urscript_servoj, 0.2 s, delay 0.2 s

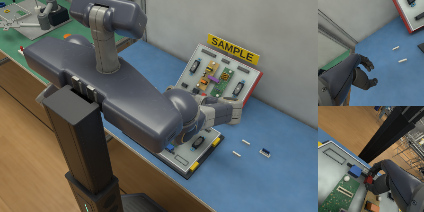R joints 7 63 -110 75 104 -78 -114, 275 -2 856, -1 0 -100, -100 0 1, 23, tips 15 30 124, 24 68 125, 7 67 125, -10 42 56, -22 42 51. L joints 105 40 -91 108 35 -67 11, 417 398 953, 0 0 -100, -98 -21 0, 30, tips 15 -25 125, 23 -69 125, 7 -69 126, -10 -40 66, -21 -39 59. Torso joints 688. Base. Camera -387 -515 1978, 54 43 -73, 63 -78 1
servoj([0.1278, 1.1009, -1.9174, 1.3084, 1.8184, -1.3612, -1.9982]) # right
rq_move(195) # right
set_thumb([0.015, 0.030, 0.124]) # right
set_index([0.024, 0.068, 0.125]) # right
set_middle([0.007, 0.067, 0.125]) # right
set_ring([-0.010, 0.042, 0.056]) # right
set_little([-0.022, 0.042, 0.051]) # right
servoj([1.8275, 0.7003, -1.5911, 1.8869, 0.6095, -1.1620, 0.1840]) # left
rq_move(177) # left
set_thumb([0.015, -0.025, 0.125]) # left
set_index([0.023, -0.069, 0.125]) # left
set_middle([0.007, -0.069, 0.126]) # left
set_ring([-0.010, -0.040, 0.066]) # left
set_little([-0.021, -0.039, 0.059]) # left
set_torso([0.688])
set_base([0.000, 0.000, 0.0000])

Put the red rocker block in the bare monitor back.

servoj([0.1265, 1.0981, -1.9158, 1.3046, 1.8166, -1.3616, -2.0002]) # right
rq_move(182) # right
set_thumb([0.015, 0.026, 0.124]) # right
set_index([0.024, 0.070, 0.125]) # right
set_middle([0.006, 0.070, 0.125]) # right
set_little([-0.021, 0.041, 0.051]) # right
servoj([1.8267, 0.7006, -1.5904, 1.8864, 0.6099, -1.1621, 0.1840]) # left
rq_move(176) # left
set_base([0.000, 0.000, 0.0002])
